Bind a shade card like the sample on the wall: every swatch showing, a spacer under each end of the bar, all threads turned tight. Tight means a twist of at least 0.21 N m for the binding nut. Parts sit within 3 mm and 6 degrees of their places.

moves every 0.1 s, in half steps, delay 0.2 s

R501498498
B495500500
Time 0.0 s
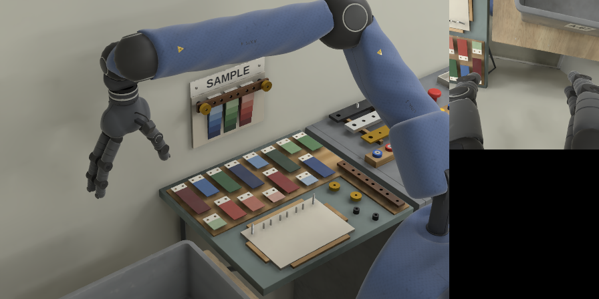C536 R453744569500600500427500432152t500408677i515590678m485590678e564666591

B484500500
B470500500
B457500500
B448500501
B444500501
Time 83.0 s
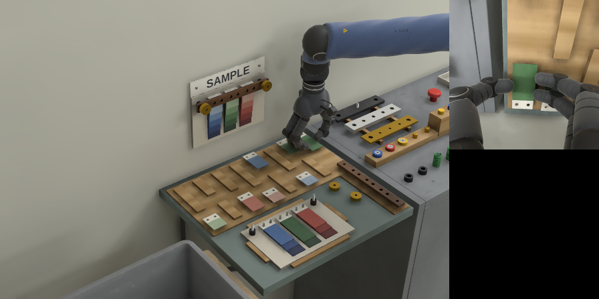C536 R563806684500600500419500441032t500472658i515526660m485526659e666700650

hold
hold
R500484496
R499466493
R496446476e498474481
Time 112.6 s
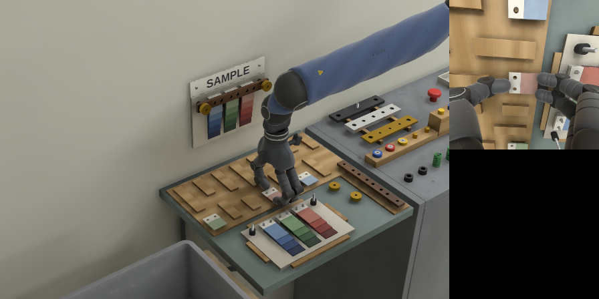C536 R535806625500600500560500420040t500467658i515529660m485530660e641682631

R508452488e517478484
R520442479e529470479
R541456458e543476490
R558480442e550488503
R559496440500500500500e547496505
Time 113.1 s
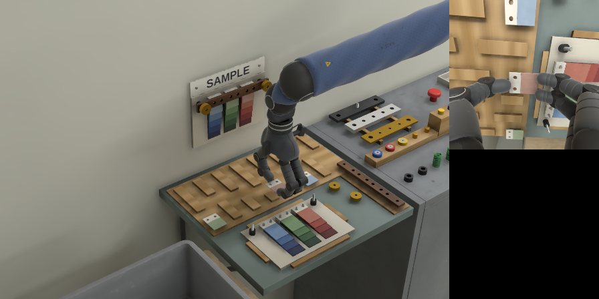C536 R538796622500600500560500420040t500467659i515529660m485530660e645677628

R551502447e539498506
R538504459
R525502472t500504499i500496499m500497500
R512500486
R504498493
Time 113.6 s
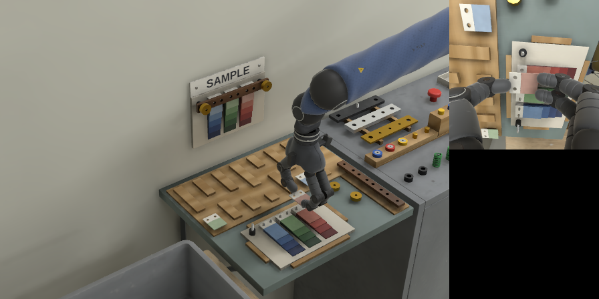C536 R552796609499600500560501420040t500467659i515530660m485530660e657675628

hold
hold
R502508496500502500500
R502518496
R499524497
R499524497
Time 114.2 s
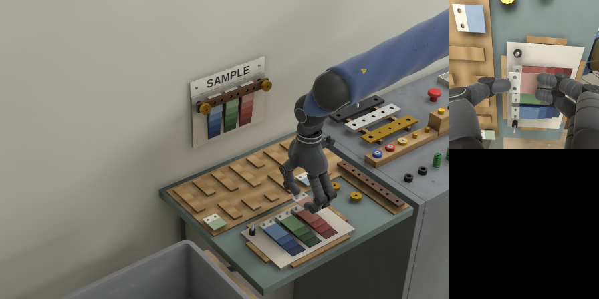C536 R553797607500600500559500419040t500467659i515529660m485529661e657675629

R499520497
R499512497t500503499i500497499m500498500
R499506497t500501500i500499500m500499500
R500502496t500499500i500501500m500501500
Rt500498500i500502500m500502500
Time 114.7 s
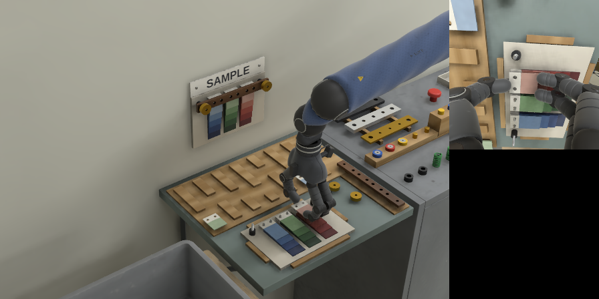C536 R553803607500600500559500419040t500467659i515529660m485529661e655678632

Rt500496500i500504500m500504500
R501498498t500496501i500504500m500504500
Ri500504500m500504500
Rt500499500
Rt500500499
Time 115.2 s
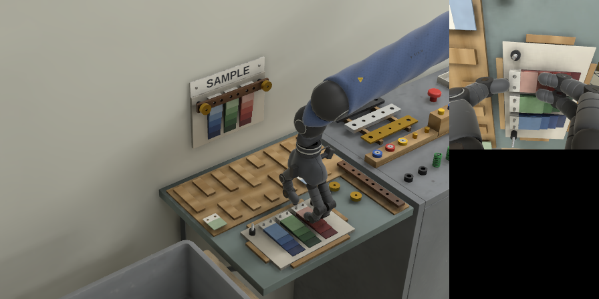C536 R553804607500600500559500419047t500463659i515533661m485533661e655679632

R499488497t500501499m500500499e501494494
R499474497
R502460514
R507456544
R512468573
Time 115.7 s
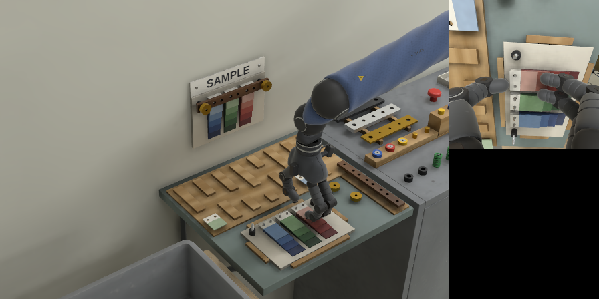C536 R553801607500600500559500419049t500464659i515535661m485534660e656677631

R515488595e528532534
R514500601e521540539
R514506597
R512504578
R509500554
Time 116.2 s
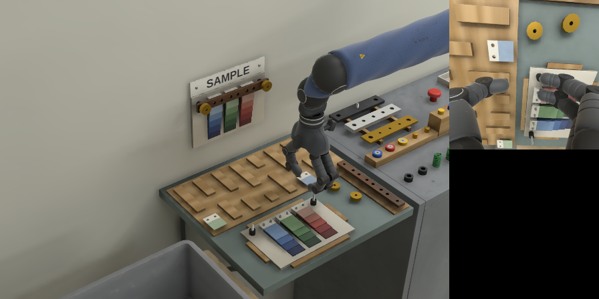C536 R556795628499600499559500419048t500464659i515535661m485534660e664681635

R505498530
R502498510
hold
hold
R499514497501496498500
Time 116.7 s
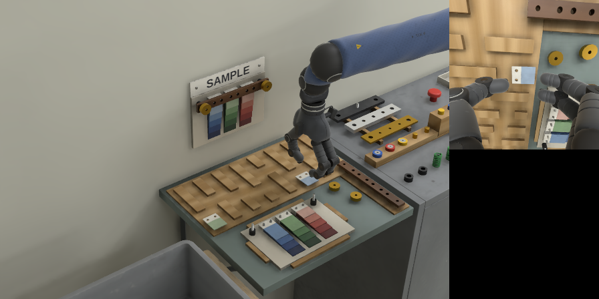C536 R558796642500600499559500419048t500464659i515535661m485534660e667683638

R499530497501494498500
R499538497500496500500e496532527
R501534498e502546537
R501524498e501536530
R501512498
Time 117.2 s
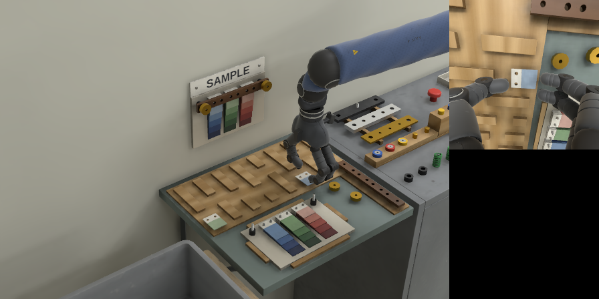C536 R558802642500600500561500421048t500464659i515535661m485534660e665686640

R498502495
hold
hold
Rt500504500i500496499m500496500
R501498498t500505500i500495499m500495500
